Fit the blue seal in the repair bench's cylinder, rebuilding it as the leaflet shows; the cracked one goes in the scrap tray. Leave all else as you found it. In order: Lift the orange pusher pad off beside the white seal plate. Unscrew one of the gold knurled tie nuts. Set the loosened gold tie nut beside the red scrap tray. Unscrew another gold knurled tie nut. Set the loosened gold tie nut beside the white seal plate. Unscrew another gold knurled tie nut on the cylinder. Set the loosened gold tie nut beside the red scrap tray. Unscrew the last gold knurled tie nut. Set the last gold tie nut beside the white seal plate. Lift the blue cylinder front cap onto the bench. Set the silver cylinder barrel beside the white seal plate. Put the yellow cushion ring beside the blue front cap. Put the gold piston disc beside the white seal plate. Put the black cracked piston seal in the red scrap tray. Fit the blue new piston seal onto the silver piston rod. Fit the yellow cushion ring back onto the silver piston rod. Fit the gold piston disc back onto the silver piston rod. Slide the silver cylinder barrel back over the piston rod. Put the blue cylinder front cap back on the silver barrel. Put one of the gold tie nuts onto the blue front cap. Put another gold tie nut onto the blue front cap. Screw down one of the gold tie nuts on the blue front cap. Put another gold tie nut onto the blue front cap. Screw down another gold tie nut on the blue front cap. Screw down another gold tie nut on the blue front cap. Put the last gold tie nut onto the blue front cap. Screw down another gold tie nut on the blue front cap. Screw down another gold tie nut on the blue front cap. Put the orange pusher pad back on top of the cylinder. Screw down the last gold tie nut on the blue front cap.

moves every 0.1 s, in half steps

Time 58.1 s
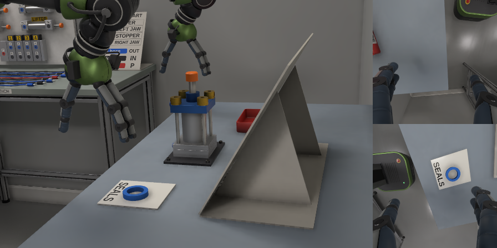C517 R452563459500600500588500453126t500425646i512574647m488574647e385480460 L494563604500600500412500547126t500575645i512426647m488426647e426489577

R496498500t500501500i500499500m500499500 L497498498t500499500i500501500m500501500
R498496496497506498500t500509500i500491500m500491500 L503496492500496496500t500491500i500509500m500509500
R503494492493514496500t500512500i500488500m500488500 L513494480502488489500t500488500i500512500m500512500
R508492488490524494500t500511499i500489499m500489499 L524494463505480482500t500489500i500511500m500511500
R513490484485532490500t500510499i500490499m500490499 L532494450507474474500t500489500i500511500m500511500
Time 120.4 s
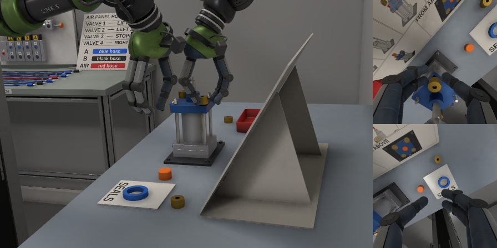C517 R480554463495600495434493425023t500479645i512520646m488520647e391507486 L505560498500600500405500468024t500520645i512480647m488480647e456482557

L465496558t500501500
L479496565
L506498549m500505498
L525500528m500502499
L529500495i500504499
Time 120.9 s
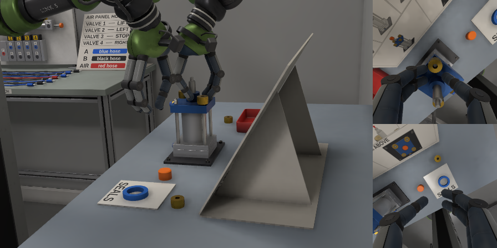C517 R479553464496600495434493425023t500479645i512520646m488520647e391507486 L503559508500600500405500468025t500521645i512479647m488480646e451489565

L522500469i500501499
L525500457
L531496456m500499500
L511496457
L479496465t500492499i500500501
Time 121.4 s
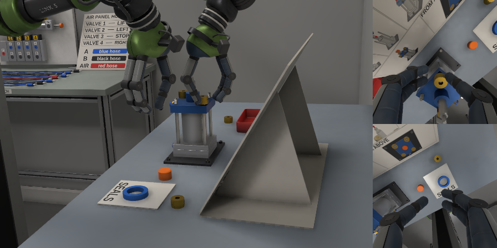C517 R479553463496600495434493425023t500479645i512520646m488520647e391507486 L508560501500600500405500469030t500527646i512480646m488480646e459479557

L457498496t500493499
L453498532t500498500
L465498558t500501500
L478498564m500503500
L506498549m500505499
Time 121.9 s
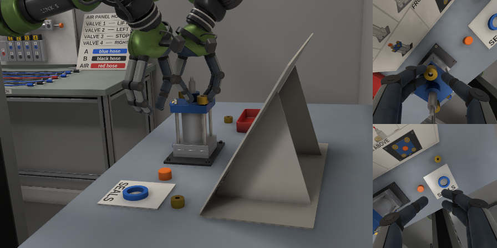C517 R479553463496600495434493425023t500479645i512520646m488520647e391507486 L502559505501600500405501468027t500521645i512476648m488478647e450489564

L525500528i500505498m500502500
L529498495
L522498469
L525498457
L532498454
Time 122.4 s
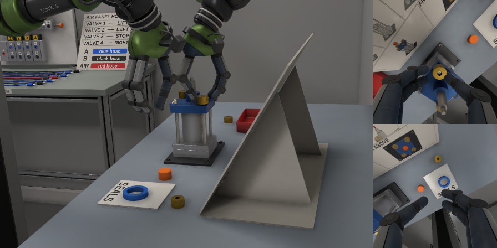C517 R479553463495600495434493425023t500479645i512520646m488520647e391507486 L506560505500600500405500469028t500525646i512481646m488480647e455485561

L511496457i500499500
L478498467t500492498
L456498498t500493498
L453498532t500498500
L466496557t500501500
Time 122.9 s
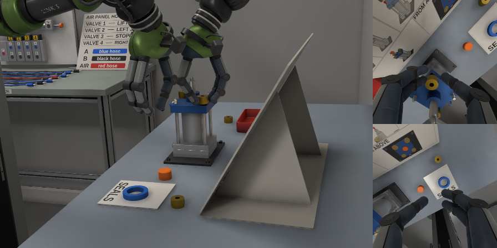C517 R480554463495600495434493425023t500479645i512520646m488520647e391507486 L504559500501600500405501468024t500519645i512480646m488477647e454485559

L479498562
L506498549m500505499
L525500528i500505500m500502500
L529498495i500504500
L522500469
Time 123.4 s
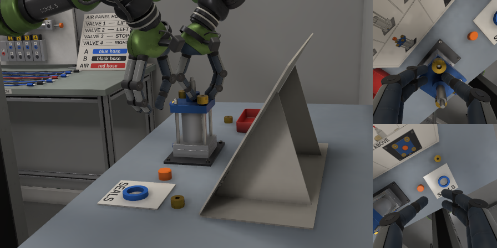C517 R479553463496600495434493425023t500479645i512520646m488520647e391507486 L505559508500600500405500468024t500521645i512480647m488480647e453488564

L525500457i500501500
L531498456t500499501i500499500m500499500
L513496458i500499500
L478498467t500492499
L454498497
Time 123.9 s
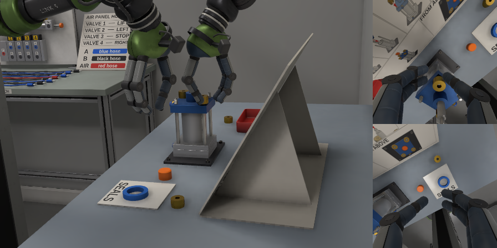C517 R479554463495600495434493425023t500479645i512520646m488520647e391507486 L507560499500600500405500468025t500522646i512480647m488480647e459479556

L454498527t500499500
R495496504 L475496539t500501500
L495498530m500503499
L506498513m500505499
Li500501500m500503499
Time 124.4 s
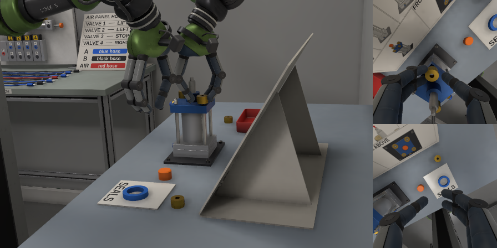C517 R479553464496600495434493425023t500479645i512520646m488520647e391507486 L503559503500600500405500468025t500521646i512479647m488479647e453487562

Lm500501500
hold
hold
hold
L498500503502502497500
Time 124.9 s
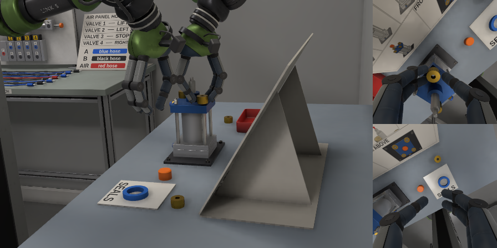C517 R479553463496600495434493425023t500479645i512520646m488520647e391507486 L503559503500600500405500468024t500521646i512480647m488480647e453487561

L498502503503500492500
L497504501504500491500
L496504502502500489500
hold
hold
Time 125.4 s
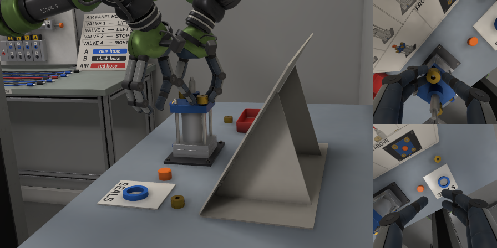C517 R479553463495600495434493425023t500479645i512520646m488520647e391507486 L503560503506600502405506469024t500521646i512480647m488480647e450488562

L498498503501500498500
L499498502t500495500i500505500m500505500
Lt500494500i500506500
Lt500496499i500503499m500503499
Lt500486494i500511496m500510496
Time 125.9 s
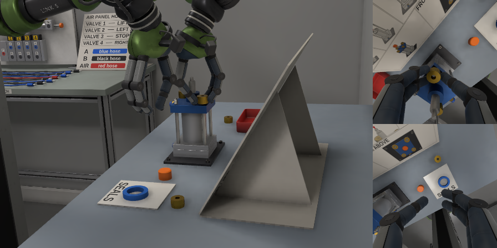C517 R479553463495600495434493425023t500479645i512520646m488520647e391507486 L503560503507600502405507469018t500518646i512483647m488484647e450488562

Lt500478489i500518492m500517493
Lt500477488i500520491m500518492
Lt500483492i500517493m500513495
Lm500513495
L497498501500494500500t500482492i500519493m500514495
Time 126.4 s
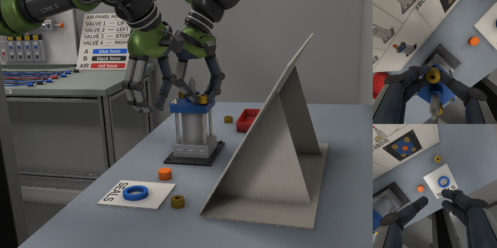C517 R479553463496600495434493425023t500479645i512520646m488520647e391507486 L503560503507600502405507469013t500515644i512483646m488486645e450488562

L498498499500458500500t500481491i500519492
L498496499500424500500m500514494
L500490500498428499500t500482492
L499480502498456499500t500481491i500520492m500515494
L499470502i500519492m500514494
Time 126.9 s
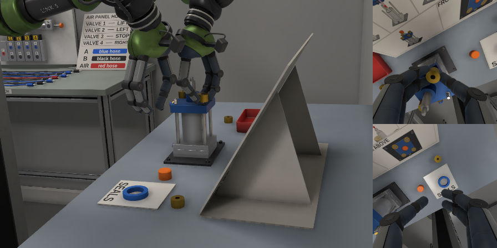C517 R479553463495600495434493425023t500479645i512520646m488520647e391507486 L503559503505600505423507437013t500515644i512483646m488486646e447492566

L498460503t500482492m500513495
L502436508500494500500t500481491i500520491m500514494
R497498505500502500500 L509420520500488500500t500478489i500522490m500516493
R492496528500506500500 L527448551500480500500t500479490i500521491
R486496555500510500500 L543496585500476500500t500481491i500520491m500514494
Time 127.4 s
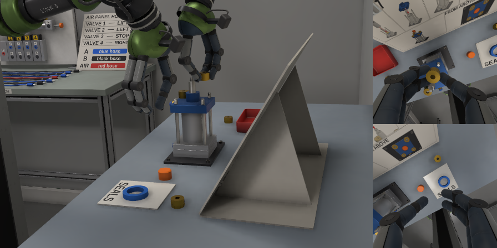C517 R479553464495600495433493426023t500479645i512520646m488520647e390507486 L505547506506600505428507431012t500514644i512483646m488487645e446494568

R477494587501514498500 L556536609500474500500t500482492i500519492m500512495
R474492611502518497500 L562552618500474500500t500480491i500521491m500514495
R474492626502520497500 L562556618500472500500t500477489i500523490m500516493
R482492631502522497500 L560558617500472500500t500480491i500521491m500514494
R500492629502522497500 L553558617500472500500t500478489i500523490m500516493
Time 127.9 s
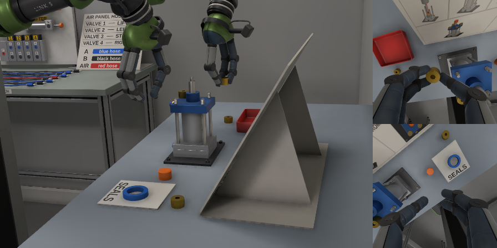C517 R475552486496600496424495435023t500479645i512520646m488520647e379508492 L518557529504600506443507418012t500514644i512483646m488487645e448496578

R521490626503524495500 L546560620501472498500t500476487i500525488m500517492
R546490620503524495500 L531560625501472498500t500476488
R562490614505524496500 L518560628501472498500t500477488
R574492607505522496500 L502560630500472500500
R578494597503520495500 L490558629501472498500t500481492i500521491m500512495
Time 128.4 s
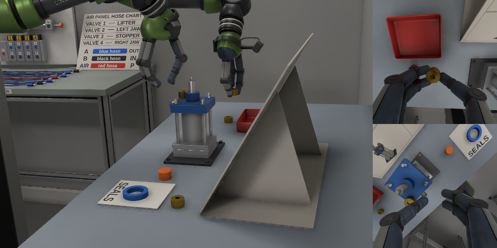C517 R485550511498600499414498449023t500479645i512520646m488520647e385508495 L525570556502600506461507408012t500514644i512483646m488488645e447498589

R565506577502516497500 L480558630501472498500t500484493i500519492m500510496
R545518555502512497500 L476556630501474498500t500482492i500520491m500512495
R522520528 L475556627500474500500t500483493i500519492m500510496
R509512513 L475554620500474500500t500481491i500521491m500512495
L479546603503478499500t500482492i500520491m500511495
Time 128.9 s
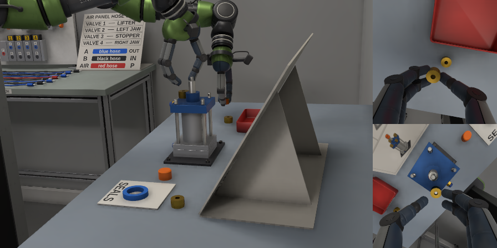C517 R494553523499600500410499456023t500479645i512520646m488520647e394506498 L521583583501600506480506402012t500515644i512483646m488488645e441502598

L481536581503482499500t500480491i500522491m500513495
L489520550t500478489i500524489m500515494
L494510525t500479490i500523490m500514494
Lt500485493i500518492m500509496
Lt500485494
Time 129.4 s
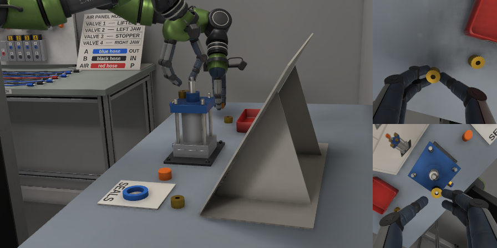C517 R495553523500600500410500456023t500479645i512520646m488520647e394506498 L519588594501600507488507401012t500515644i512484646m488488645e439502602

L498496499
R497498498
hold
hold
R496498495 L498496496
hold
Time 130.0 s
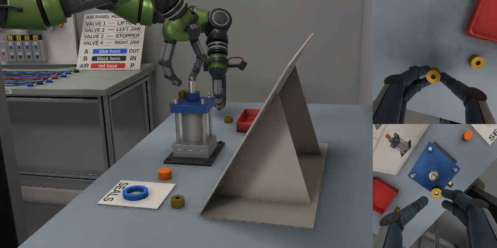C517 R494553523500600500410500456023t500479645i512520646m488520647e394506498 L519588594501600507488507401013t500515644i512484646m488488645e439502602

hold
hold
hold
R496514500 L494514498500498496500
R496530500 L492528497503498492500
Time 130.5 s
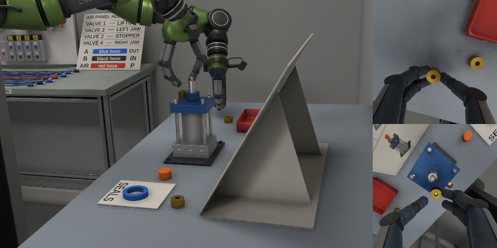C517 R494554523500600500410500456023t500479645i512520646m488520647e394506498 L519589594502600507488507401013t500515644i512484646m488488645e439502601

R496538500 L491534496503498492500
R499534497 L494528498t500488496i500514495m500507498
R511522483 L494518498t500496498i500505498m500502499
R516510468 Lt500501500i500499500m500499500
R501502465 Lt500502500i500498500m500498500
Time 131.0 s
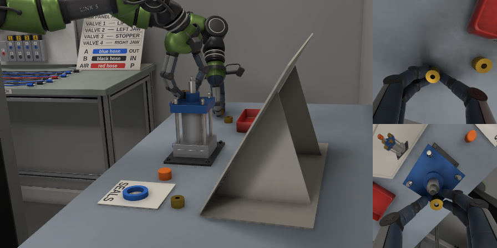C517 R495560521500600500410500456024t500479645i512520646m488520647e395506497 L518593594505600508489509401015t500515644i512482647m488486646e438503601

R480498475 Lt500504501i500498500m500498500
R470500502 Lt500504501
R474500526 L498500499t500505501i500499499m500499499
R468498539 L497478498t500506501i500500499
R457500544t500502500 L495452492500502500500
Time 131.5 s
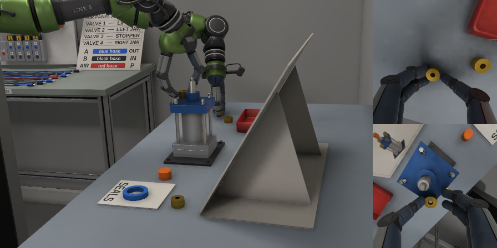C517 R492560521501600500410500457028t500474646i512520646m488520647e391507497 L518593593504600508489509401020t500518644i512479646m488484645e438503601

R476500544t500505499 L488422474500506500500t500502501
R508500539t500508499 L480402454500508500500t500505501i500495501m500493501
R537498509t500507499 L476392434501512503500t500506501m500492501
R546498477t500502500 L477388425500512504500m500492501
R537500450t500499500 L479386422500514504500
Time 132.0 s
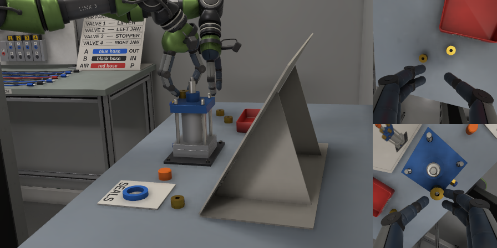C517 R494560525500600500410500456024t500481645i512524647m488520647e394506498 L515571583504600508482508402034t500526645i512475647m488476646e430505599

R522498443 L476386423500512504500t500502501
R494498453i500495499 L475386424498514503500t500501500
R472496470i500498500 L474390426498512503500t500501500i500499500
R466498502m500497499 L476404437498512503500
R471498527 L482424450
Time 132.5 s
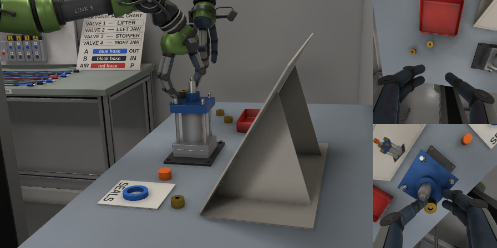C517 R493560518500600500410500456024t500479645i512520647m488520647e392507496 L511551569503600507474507404036t500527645i512474647m488474646e429506595

R468498539 L488454471501506503500
R459500542 L494478487
R476502544t500506499
R508502539t500509498
R536500511t500508498
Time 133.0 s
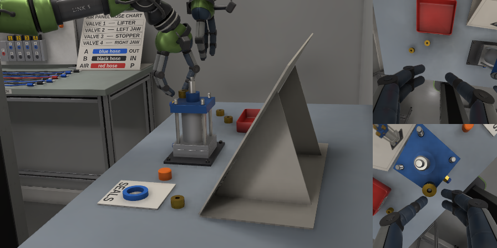C517 R490560526500600500410500456024t500478646i512520647m488520646e390507497 L509545565502600507471507404037t500527645i512474647m488474646e430505594

R545498479t500502500
R537500450t500499500
R524498444
R495498452i500496499
R473496471
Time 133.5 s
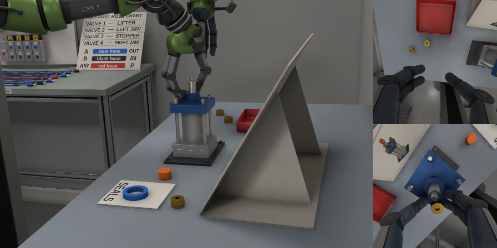C517 R496560518500600500410500456024t500479645i512520647m488521647e395506497 L510545565502600507471507404037t500527645i512474647m488474646e430505594

R466498502
R470498528i500501500
R468498539i500501500
R457500544t500502500
R476502544t500506499
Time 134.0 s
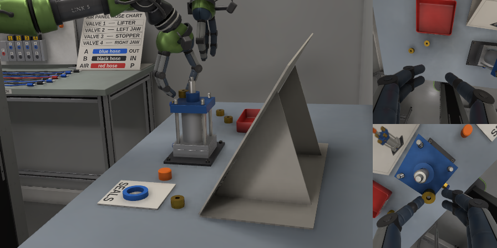C517 R490560524500600500410500456030t500473647i512520647m488520647e389507497 L510545565502600507471507404037t500527645i512474647m488474646e430505594

R508500539t500509499
R537498509t500507498
R546498477t500501500i500499500
R537500450t500499500
R522498443
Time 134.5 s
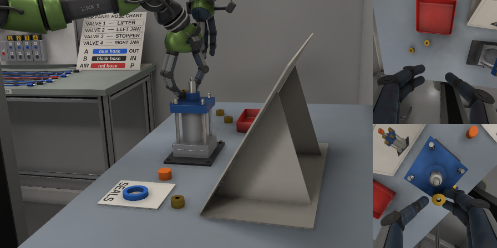C517 R496560522499600500410499456025t500480645i512522647m488522647e395506498 L509545565502600507471507404037t500527645i512474647m488474646e430505594

R494498453t500499500i500496499
R473496471
R466498502
R471500527
R467498540
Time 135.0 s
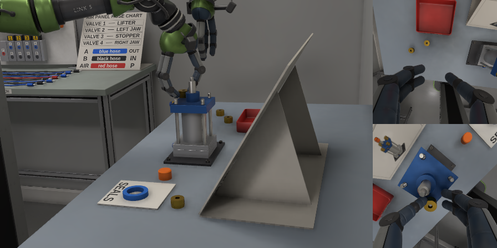C517 R493559520501600500410500457027t500476646i512520647m488520647e391507496 L509545565502600507471507404037t500527645i512474647m488474646e430505594

R457500544
R476502544
R508502539t500508498
R536500511t500507498
R546498477t500502500
